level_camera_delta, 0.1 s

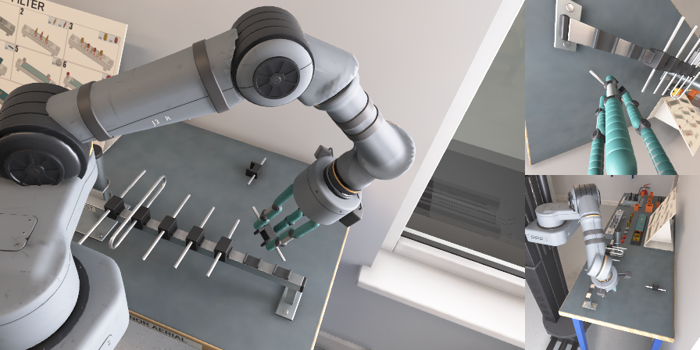R 93 659 535, -44 89 16, -71 -23 -67, 37. Base. Camera 1586, 8 69 72, 99 -11 0

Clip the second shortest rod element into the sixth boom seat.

R498491493522469505463 B500500500
